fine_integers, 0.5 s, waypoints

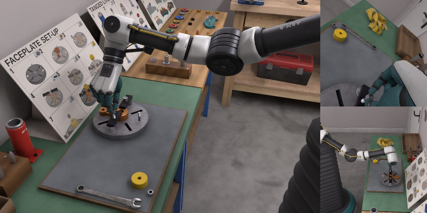R 523 -463 109, -1 0 -100, 51 86 0, 1, tips 15 36 124, 16 59 125, 6 45 63, -10 43 56, -22 42 51. Base. Camera 520 268 633, -15 -80 -58, -98 19 0
52285,-46251,10887,-8350,-30229,43,93,1528,3595,12388,1634,5865,12500,649,4512,6285,-1005,4254,5580,-2176,4223,5122,0,0,0

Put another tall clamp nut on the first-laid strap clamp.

52223,-46455,10214,-8332,-30231,-62,6,1708,4918,11963,1811,4608,12102,646,4518,6284,-1016,4277,5539,-2134,4223,5128,2,-8,-1
